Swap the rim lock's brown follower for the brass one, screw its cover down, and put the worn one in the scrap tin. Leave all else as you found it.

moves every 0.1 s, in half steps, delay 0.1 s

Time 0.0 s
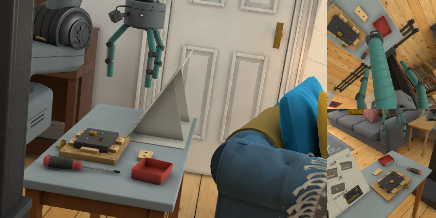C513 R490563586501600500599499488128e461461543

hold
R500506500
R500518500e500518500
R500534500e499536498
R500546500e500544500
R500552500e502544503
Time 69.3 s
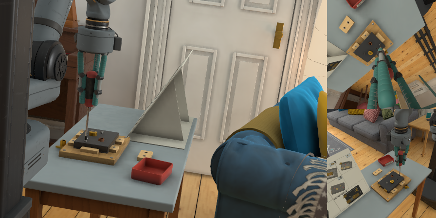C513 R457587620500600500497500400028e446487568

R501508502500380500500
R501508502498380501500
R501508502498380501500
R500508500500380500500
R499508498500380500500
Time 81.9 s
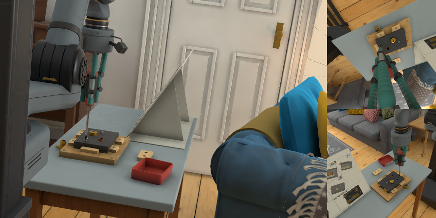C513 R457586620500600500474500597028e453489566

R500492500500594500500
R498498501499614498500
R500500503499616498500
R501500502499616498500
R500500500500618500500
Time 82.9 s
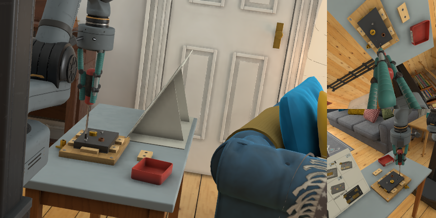C513 R457585621500600500600500492028e449488567

R503500498500618500500
R500500500500618500500
R500498500502618499500
R500498500500618497500
R499500498499618498500
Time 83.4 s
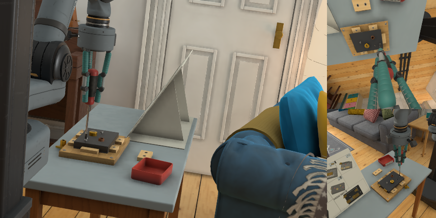C513 R457585621500600500536500407028e447487568

R499500498499616498500
R499500498499616498500
R499500498499618498500
R500500500499618498500
R500500500500618497500
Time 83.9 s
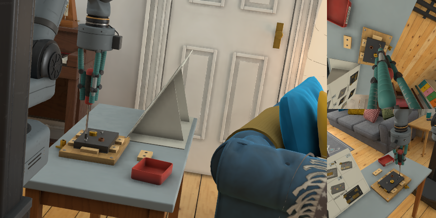C513 R457585620500600500431500427028e443487569

R497500500500608497500
R497498500500566500500
R500500500500524500500
hold
R500500500
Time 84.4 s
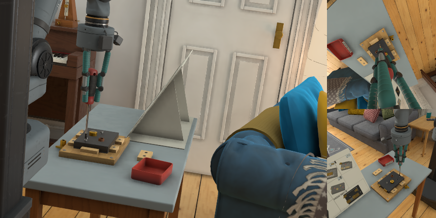C513 R457585620500600500400500494028e441487569

R499500498500500500500
R499504498
R499508498
R500510500
R500508500500492500500
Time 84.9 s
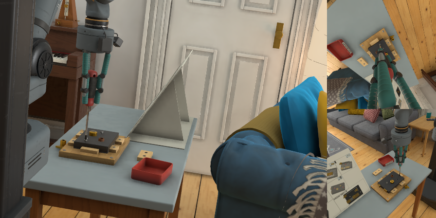C513 R457586620500600500400500494028e441487569

R500510500498450501500
R501508502498406501500
R501508502500386503500
R501508502501380502500
R500508500501380502500
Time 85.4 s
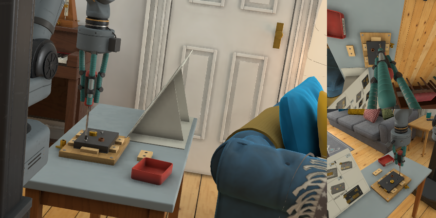C513 R457586620500600500427500432028e443487569

R501508502501380502500
R501508502501382502500
R500508503500382500500
R500508503500380500500
R500508503500380503500
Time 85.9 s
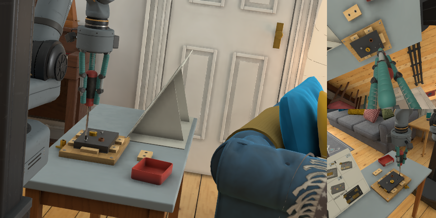C513 R457586620501600500530500405028e445487568

R501508502500380503500
R498508501501380502500
R498508501501380502500
R498508501500380503500
R498508501500380503500
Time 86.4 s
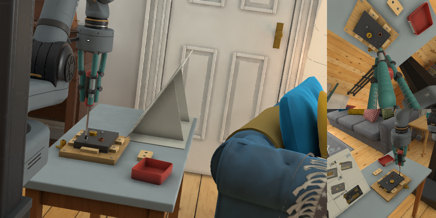C513 R457586621501600500599500486028e448488568

R497508500501382502500
R497508500501382502500
R500508500498380501500
R500508500498380501500
R499508498500380503500
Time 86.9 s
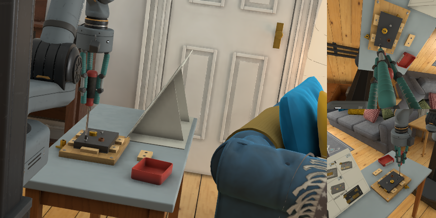C513 R457586621500600500556500583028e451488567

R499508498501380502500
R499506498498388501500
R500500500498432501500
R500492500500484500500
R499490498500544500500
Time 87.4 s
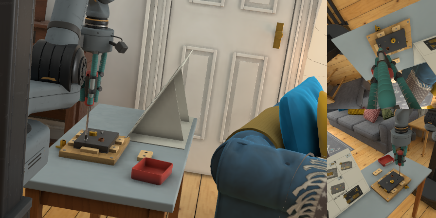C513 R456586620500600500474500597028e453489566

R500492500500592500500
R501498502499614498500
R501500502499618498500e498500501
R500500500500616500500
R500500500500616500500
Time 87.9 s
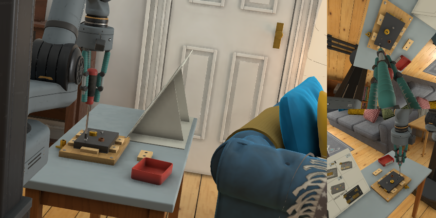C513 R456585620500600500560500580028e451488566

R500500503500618500500
R501500502499618498500
R502500499499618498500
R502498499500616497500
R500498500500618497500
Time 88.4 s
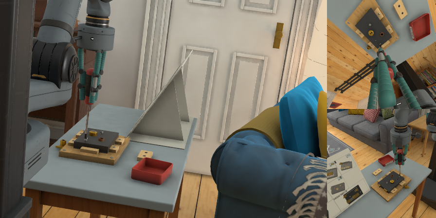C513 R457585621500600500598500481028e450488567

R500500500500620500500
R500500500500618500500
R502500499499618498500
R499500498500618497500
R499500498500616497500
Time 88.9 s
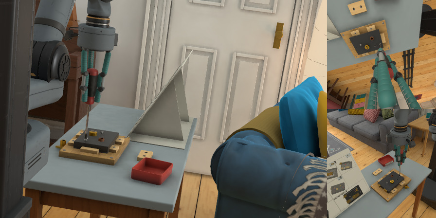C513 R457585620500600500525500403028e447487568

R500498500499618498500
R502500499499618498500
R499500498499618498500
R499500498500616500500
R499500498500618497500
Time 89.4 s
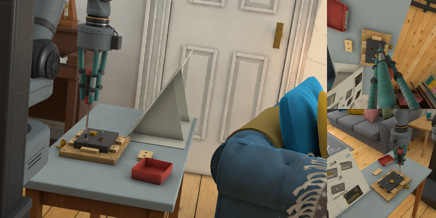C513 R457585620500600500424500435028e443487569

R500500500499610498500
R498498501499568498500
hold
R500500500500504500500
hold
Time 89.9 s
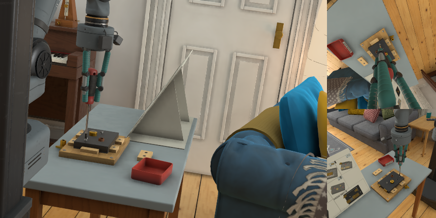C513 R457585620500600500400500494028e440487569

R502500499
R502504499
R503510500
R501510502
R500508500500492500500
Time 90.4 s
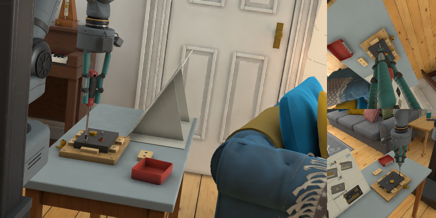C513 R457586620500600500400500494028e441487570

R501508502500450500500
R501508502500406500500
R501508502500384500500
R501508502501380502500
R501508502501380502500
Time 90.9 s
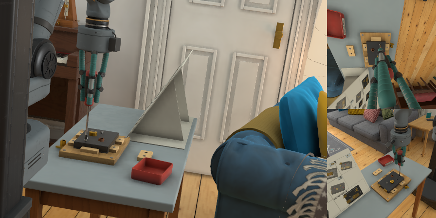C513 R457586620500600499427500431028e442487570

R501508502501382502500e520500493
R501508502503382500500
R501508502501380502500
R500508503500378500500
R500508503500380500500
